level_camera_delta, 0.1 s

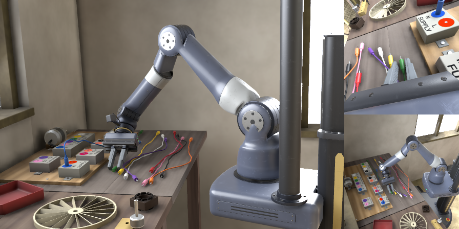R -203 442 1354, -16 61 -77, -98 1 21, 21. Base. Camera 458, -1 20 98, 100 4 0

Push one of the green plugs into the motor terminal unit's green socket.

R500500501500500500501 B500500500
